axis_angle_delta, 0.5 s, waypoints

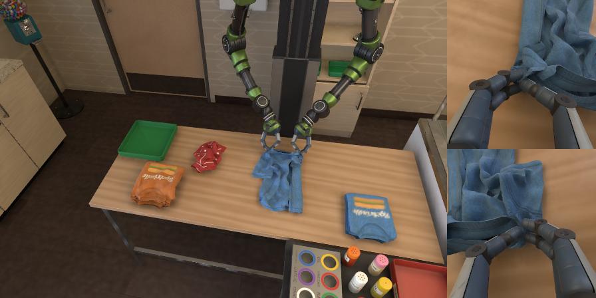R 308 -80 50, 62 2 -78, -11 -99 -10, 0, tips 0 -7 141, 12 8 144, -12 9 144. L 308 74 50, 62 -2 -78, 10 -99 10, 0, tips 0 5 141, 12 -6 144, -12 -6 144. Base. Camera 1380 -18 1190, -66 -19 -73, -22 97 -6

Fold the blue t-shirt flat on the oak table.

right position: -1.5 -0.1 -1.2; rotation: -0.03 1.00 0.06 0.9; thumb: 0.0 2.2 -1.3; index: 0.0 -2.0 -1.0; middle: 0.0 -1.8 -0.8
left position: -1.4 0.1 -1.2; rotation: 0.32 0.95 -0.05 0.8; thumb: 0.0 -1.9 -1.1; index: 0.0 1.7 -0.9; middle: 0.0 1.7 -0.9
base: 0.0 0.0 0.0
